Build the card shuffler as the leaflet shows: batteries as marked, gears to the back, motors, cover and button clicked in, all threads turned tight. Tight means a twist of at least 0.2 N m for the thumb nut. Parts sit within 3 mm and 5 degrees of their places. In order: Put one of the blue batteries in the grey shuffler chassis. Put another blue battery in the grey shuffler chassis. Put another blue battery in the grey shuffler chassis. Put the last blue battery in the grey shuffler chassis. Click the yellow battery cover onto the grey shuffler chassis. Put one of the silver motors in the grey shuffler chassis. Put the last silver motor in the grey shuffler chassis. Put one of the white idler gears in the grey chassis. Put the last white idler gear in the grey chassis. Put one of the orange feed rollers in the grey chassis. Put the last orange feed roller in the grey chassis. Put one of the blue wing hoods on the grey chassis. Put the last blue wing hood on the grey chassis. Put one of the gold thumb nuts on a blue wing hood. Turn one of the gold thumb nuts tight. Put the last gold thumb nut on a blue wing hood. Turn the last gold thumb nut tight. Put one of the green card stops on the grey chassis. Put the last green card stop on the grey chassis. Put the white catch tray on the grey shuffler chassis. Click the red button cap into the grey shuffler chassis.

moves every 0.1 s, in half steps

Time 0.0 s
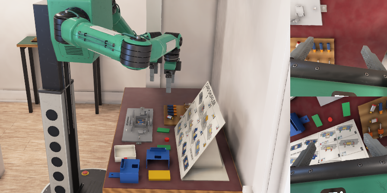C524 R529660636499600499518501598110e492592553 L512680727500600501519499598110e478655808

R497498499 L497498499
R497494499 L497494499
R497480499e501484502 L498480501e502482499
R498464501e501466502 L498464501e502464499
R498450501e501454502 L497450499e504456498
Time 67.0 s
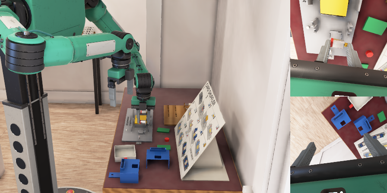C524 R480639556499600499545501589110e421571487 L498707640500600500600500493035e475641730

L491518495
L497514499500498500500
L497508499
hold
hold
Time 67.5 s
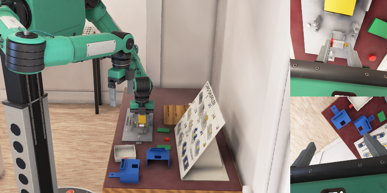C524 R480639556499600499545501589110e421571487 L497710639500600500600500497035e474643729

hold
L501508502
L502518504497500499500
L499524503
L498522501
L497518499
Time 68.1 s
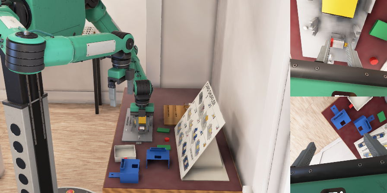C524 R480639556499600499545501589110e421571487 L498715639500600499600500497035e473644729

L498510501
L498506501
hold
L501504502
L501506502
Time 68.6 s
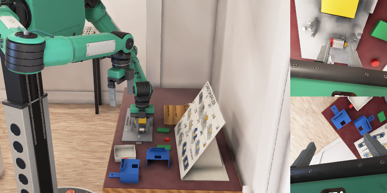C524 R479639556499600499545501589110e421571487 L498716639500600499600500497035e473644728

L503506501
L503508501
hold
L501510502
L501514502
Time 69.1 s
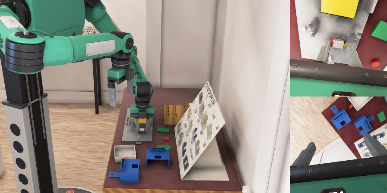C524 R479639556499600499545501589110e421571487 L498716639499600499600501497035e473644728

L501516502
L501520502
L501526502
hold
hold
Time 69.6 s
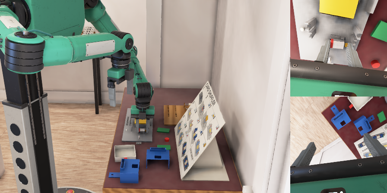C524 R479639556499600499545501589110e421571487 L498718639499600499600501497036e473644727

L498506501
L498496501
L498494501
L496494502
hold
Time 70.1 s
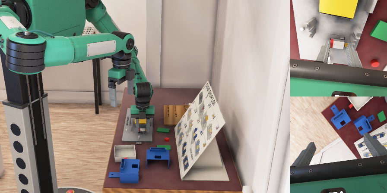C524 R480639556499600499545501589110e421571487 L498717639500600499600500497036e473644728

hold
hold
hold
L500498500
hold
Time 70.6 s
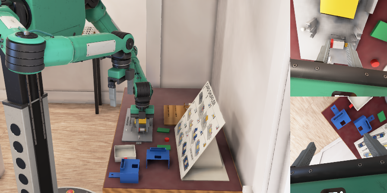C524 R480639556499600499545501589110e421571487 L498717639500600499600500497036e473644728

hold
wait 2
L501492502
L501484502
L498482501
L497484499
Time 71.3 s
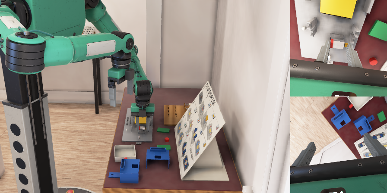C524 R480639556499600499545501589110e421571487 L498715640500600499600500497036e473643729

L497490499
hold
L496506502
L496514502
L496516502
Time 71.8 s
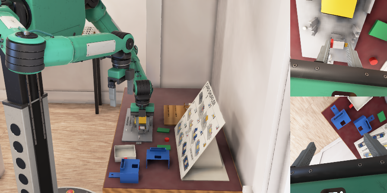C524 R480639556499600499545501589110e421571487 L498715640500600499600500497036e473644729

L497512499
L500506500
L500502500
L501502502
L500502500
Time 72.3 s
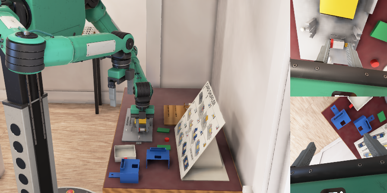C524 R480639556499600499545501589110e421571487 L498717639500600499600500497036e473644728

hold
L497500499
L498504501
L498508501
L498516501
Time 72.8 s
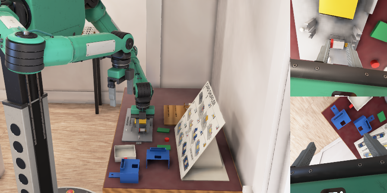C524 R479639556499600499545501589110e421571487 L498718639500600499600500497036e473644728

L498522501
L496524502
hold
hold
hold
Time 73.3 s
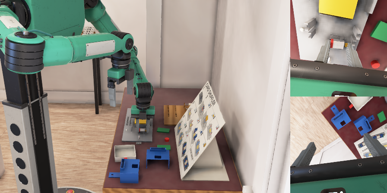C524 R479639556499600499545501589110e421571487 L498718639499600499600501497036e473644727

L498508501
L498496501
L498494501
hold
hold
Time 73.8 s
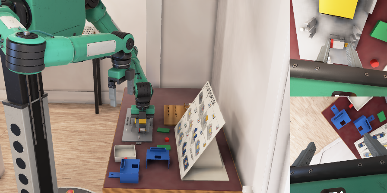C524 R480639556499600499545501589110e421571487 L498717639500600499600500497036e473644728

L496496502
hold
hold
L500500500500500500510
L500498500500500500507
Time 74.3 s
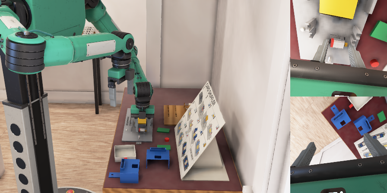C524 R480639556499600499545501589110e421571487 L498717639500600499600500497046e473644728

hold
hold
L498498501
L498490501
L498484501
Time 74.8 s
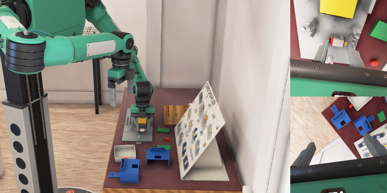C524 R480639556499600499545501589110e421571487 L498716639500600499600500497043e473644728

L498480501
L496482500
L493488503
L490494507
L492498506
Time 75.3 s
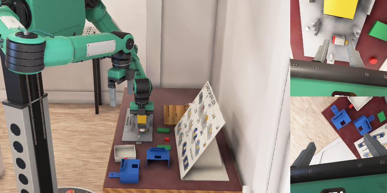C524 R480639556499600499545501589110e421571487 L497713640500600499600500497043e473643730

L495498502
hold
L498498501500500500460
L498500501500500500460
L498500501500500500460
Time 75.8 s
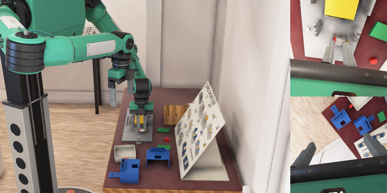C524 R480639556499600499545501589110e421571487 L497713641500600499600500497008e473643730

hold
hold
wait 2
L497506499
L497514499
L498518501
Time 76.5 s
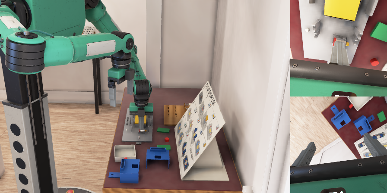C524 R480639556499600499545501589110e421571487 L497715640500600499600500497000e473643730

L498518501
L498522501
L498530501
L498532501
hold
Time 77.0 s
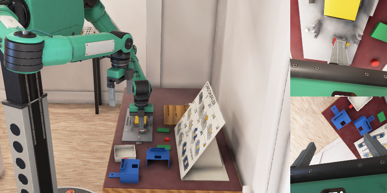C524 R479639556499600499545501589110e421571487 L497715640500600499600500497000e473643729

hold
hold
L499514503
L499500503
L498490501
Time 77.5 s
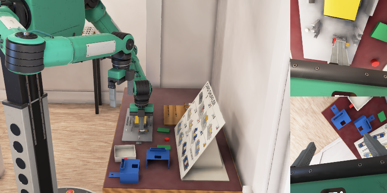C524 R480640556499600500545501589110e421572487 L497715640500600499600500497000e473644729

L498482501
L501484497
L506492493500500500540
L507498495500500500540
L504500498500500500539
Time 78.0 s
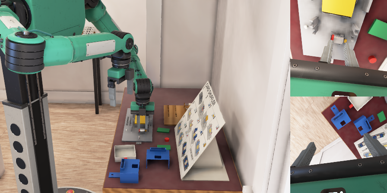C524 R480639556499600499545501589110e421571487 L498713639500600499600500497036e474643729

hold
hold
hold
hold
L497508499
L497516499
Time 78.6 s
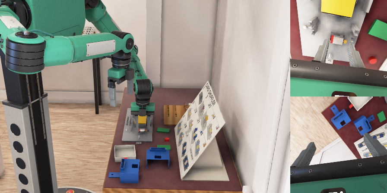C524 R480639556499600499545501589110e421571487 L498714639500600499600500497043e474643729

L498518501
L498516501
L498510501
L498506501
hold
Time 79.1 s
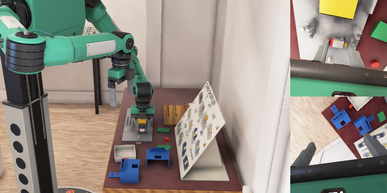C524 R480639556499600499545501589110e421571487 L498717639500600499600500497043e473644728

hold
L498498501500500500460
L498498501500500500460
L498498501499500498460
L498498501499500498490
L498498501500500500490
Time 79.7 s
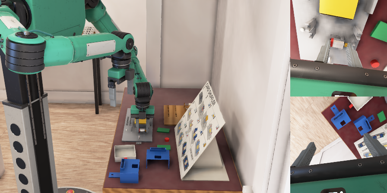C524 R480639556499600499545501589110e421571487 L498717639500600499600500497036e473644728

L498498501500500500490
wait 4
L498496501
L498494501
L498492501
hold
hold
L498492501500500500510
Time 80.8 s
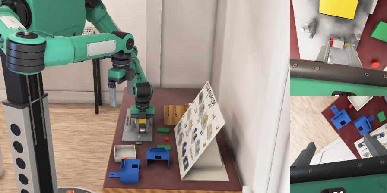C524 R480639556499600499545501589110e421571487 L498717639500600498600500497036e473644728

L498492501500500500507
hold
hold
L500492500
L500476500
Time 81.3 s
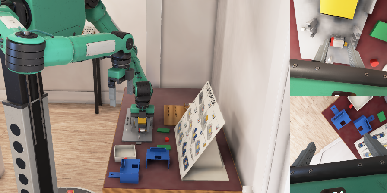C524 R480639556499600499545501589110e421571487 L498716639500600498600500497043e473644728

L507452506502494499500
L519426518500484500500
L542422536500468500500
L568438560502452499500
L585460574502440499485
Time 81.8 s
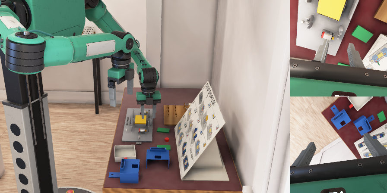C524 R480639556499600499545501589110e421571487 L507700647501600499598499519043e476638735

L593480584500434500500
L592494586500434500500
L593500588502434499500
L590506585502436499500
L590508587500436500500
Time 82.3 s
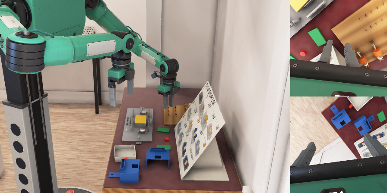C524 R480639556499600499545501589110e421571487 L533698669501600500569499572028e476632742

L588512586500438500500
L587514589502438499500
L582514584502440499500
L576514578499446498500
L560514563499456498500
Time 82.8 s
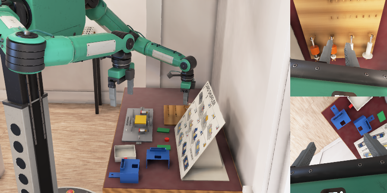C524 R480639557499600499545501589110e421571487 L556702691500600500521500598028e478632741

L542510545501470497500
L525508528502482499500
L513506516502490499500
L505504507500496500500
L501504502499498498500
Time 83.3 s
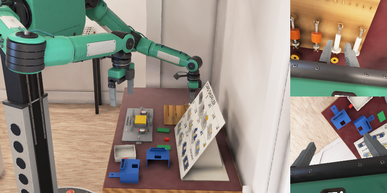C524 R480639557499600499545501589110e421571487 L564705699500600500503500600028e480632738

L498502501
hold
hold
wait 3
L497496497
hold
